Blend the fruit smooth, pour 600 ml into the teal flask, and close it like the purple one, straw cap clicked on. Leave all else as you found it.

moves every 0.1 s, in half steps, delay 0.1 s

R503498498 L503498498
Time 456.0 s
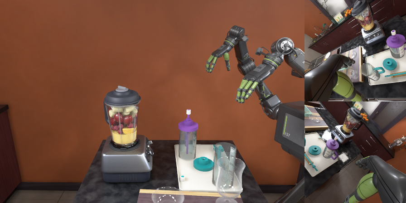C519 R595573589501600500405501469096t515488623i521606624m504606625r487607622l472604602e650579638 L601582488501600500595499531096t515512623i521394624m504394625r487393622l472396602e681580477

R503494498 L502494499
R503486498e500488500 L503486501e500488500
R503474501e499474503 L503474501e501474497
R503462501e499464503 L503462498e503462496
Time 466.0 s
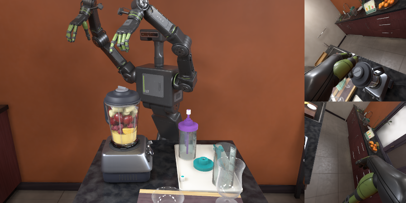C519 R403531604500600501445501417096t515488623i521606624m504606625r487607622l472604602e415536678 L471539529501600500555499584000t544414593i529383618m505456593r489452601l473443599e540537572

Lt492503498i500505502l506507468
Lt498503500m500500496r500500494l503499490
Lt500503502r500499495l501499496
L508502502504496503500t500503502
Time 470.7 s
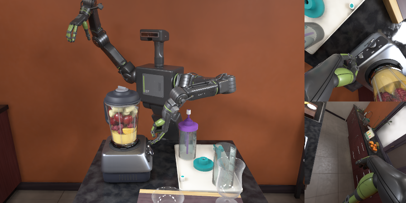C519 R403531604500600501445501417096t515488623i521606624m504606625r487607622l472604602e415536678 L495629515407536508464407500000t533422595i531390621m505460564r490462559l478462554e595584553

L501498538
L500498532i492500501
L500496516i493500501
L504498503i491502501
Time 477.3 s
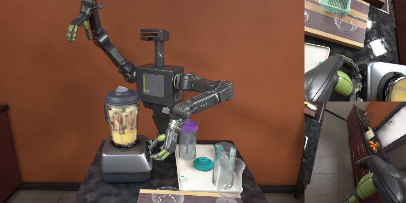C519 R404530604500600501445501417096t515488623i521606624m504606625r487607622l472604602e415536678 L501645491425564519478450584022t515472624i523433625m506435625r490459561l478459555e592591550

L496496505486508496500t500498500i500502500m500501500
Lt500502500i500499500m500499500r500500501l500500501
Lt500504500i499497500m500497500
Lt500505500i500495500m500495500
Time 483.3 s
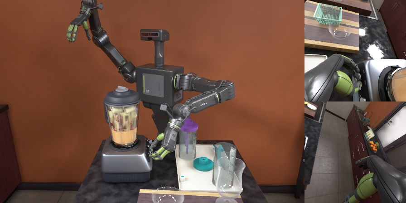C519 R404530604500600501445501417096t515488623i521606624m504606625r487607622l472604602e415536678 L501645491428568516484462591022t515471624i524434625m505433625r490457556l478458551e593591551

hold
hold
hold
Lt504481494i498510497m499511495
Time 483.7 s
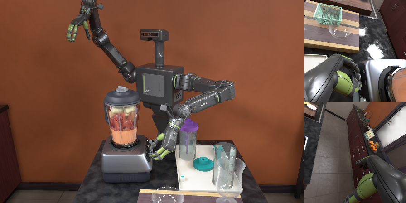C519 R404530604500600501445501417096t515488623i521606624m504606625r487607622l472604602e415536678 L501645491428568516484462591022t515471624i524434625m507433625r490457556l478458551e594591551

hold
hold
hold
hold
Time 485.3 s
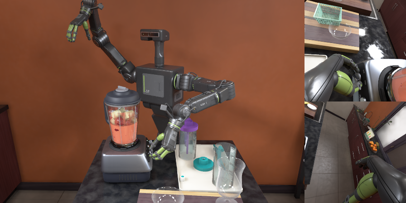C519 R404530604500600501445501417096t515488623i521606624m504606625r487607622l472604602e415536678 L501645491428568516484462591022t516471624i524434625m506433625r490457556l478458551e594591551

hold
hold
hold
hold
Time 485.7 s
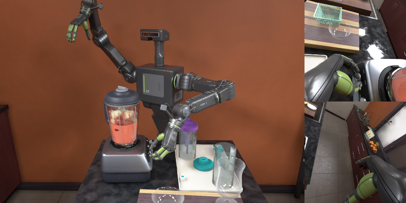C519 R404530604500600501445501417096t515488623i521606624m504606625r487607622l472604602e415536678 L501645491428568516484462591022t516471624i524434625m506433625r490457556l478458551e594591551

hold
hold
hold
hold
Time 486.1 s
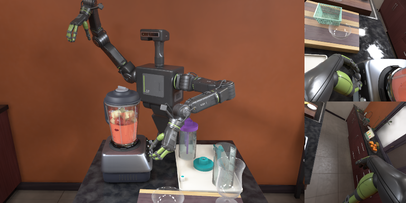C519 R404530604500600501445501417096t515488623i521606624m504606625r487607622l472604602e415536678 L501645491428568516484462591022t516471624i524434625m506433625r490457556l478458551e594591551

hold
Rt509505502i500504498m500501500
Rt540530500i501512494m500511498r500505499l500501499
Rt558560485i504528483m500526493r498515494l497504497
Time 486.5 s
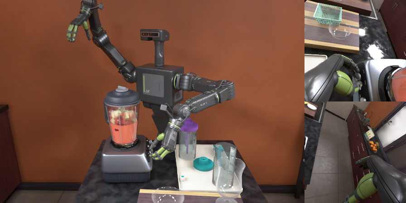C519 R404530604500600501445501417096t517489623i521606624m504606625r487607622l472604602e415536678 L501645491428568516484462591022t516471624i524434625m506433625r490457556l478458551e594591551

Rt546583464i505535474m500534486r497523488l493512491
Rt504585453i505528477m501527485r496526484l490518485
Rt482558465i502513487m501516488r497516489l491515485
Rt484526483m500509492r498513488l494510489
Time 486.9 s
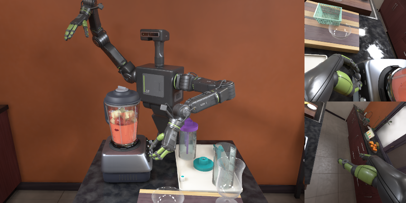C519 R404530604500600501445501417050t578575592i526638603m504642613r484631610l466614595e415536678 L501645491428568516484462591022t516471624i524434625m506433625r490457556l478458551e594591551

Rt490508495i500497502m500504497
Rt497500501i499479511m500488507r500499500l499500500
Rt502497503i498457510m500462514r502475514l502487509
Rt505494504i497452502m500450508r503454512l505466514
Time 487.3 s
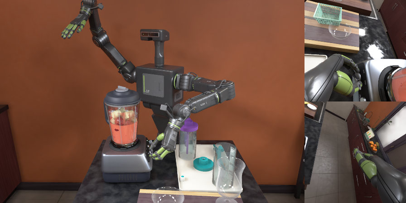C519 R404530604500600501445501417023t559602575i526634607m504646608r483642600l460623586e415536678 L501645491428568516484462591022t516471624i524434625m506433625r490457556l478458551e594591551

Rt505495503i498466493m500454496r503449503l506457506
Rt503498501m500474494r502464493l505464495
Ri500494497l503480493
Rt500499500i500497498m500496498r500493496
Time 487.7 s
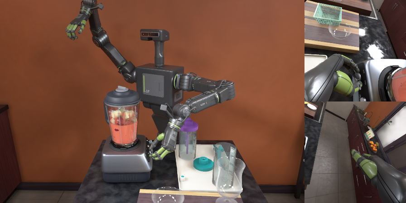C519 R404530604500600501445501417000t564596579i523583607m505589613r486585609l467577596e415536678 L501645491428568516484462591022t516471624i524434625m506433625r490457556l478458551e594591551

Rr500498499l501498498
hold
hold
R484500513498504501500
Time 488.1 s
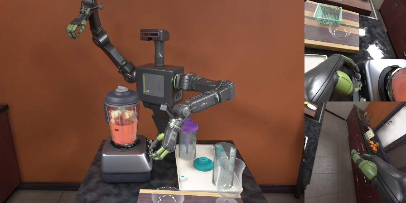C519 R404530604500600501445501417000t564595579i523580605m505585611r486579606l469569591e415536678 L501645491428568516484462591022t516471624i524434625m506433625r490457556l478458551e594591551

R464502525495508503500
R434504542490516506500
R412508556486522508500
R400510567482524508500
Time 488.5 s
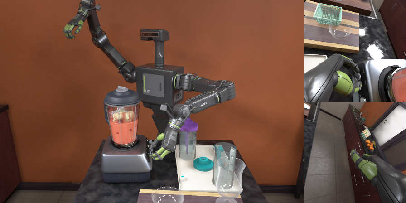C519 R396531608498600497440496420000t564595579i523580605m505585611r487579606l468569591e413538683 L501645491428568516484462591022t516471624i524434625m506433625r490457556l478458551e593591551

R397508574477524508500
R397510578473524506500e465556565
R399512582469522506500e464566563
R399514586464522506500e467576569
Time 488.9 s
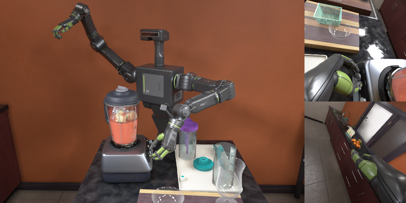C519 R374533622491598481427481435000t564595579i523580605m505585611r487579606l468569591e405548697 L501645491428568516484462591022t516471624i524433625m506433625r490457556l478458551e594591551

R403516589461522504500e471582567
R406522589455520502500
R407528588451520502500 Lt504480493
R407538584443520500500
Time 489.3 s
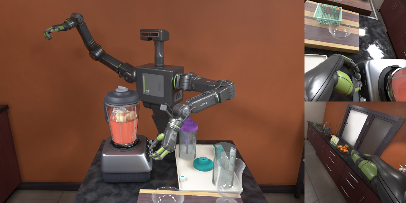C519 R351536639483588455419462456000t564595579i523580605m505585611r487579606l468569591e399566712 L501645491428568516484462591022t516471624i524434625m506433625r490457556l478458551e593591551

R409548576437518498500
R416558558434516496500
R423566538430512493500
R433570508430508489500
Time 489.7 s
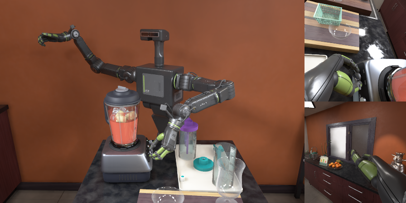C519 R331545654476559423414450489000t564595579i523580605m505585611r487579606l468569591e397593722 L501645491429568516484462591022t516470624i524433625m506432625r490457556l478458551e593591551

R449568478431504488500
R466560452437500489500 Li498512496m500514494
R482552435446496489500e507524505
R497536429457492489500
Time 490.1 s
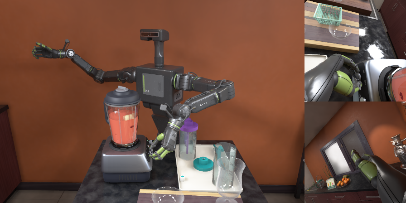C519 R319559649477517404410460515000t564595579i523580605m505585611r487579606l468569591e400612725 L501645491429568516484462591022t516470623i524433625m506432625r490457556l478458551e593591551

R506526428466490492500 Lt504478493
R513516429471490493500 Lt504477492i498513496
R518512430477490492500
R524508432483488494500e481520462
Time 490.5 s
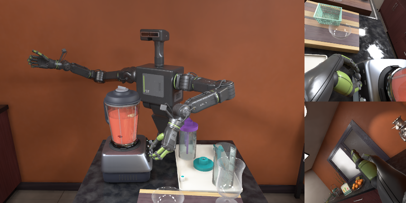C519 R320565633483492402406471518000t564595579i523580605m505585611r487579606l468569591e399612723 L501645491429568516484462591022t515470624i524434625m506433625r490457556l478458551e593591551

R525508434485488494500e482530455
R526508433485490494500e482542444
R537506418485486494500e484554426
R550504401484482493500e486560409
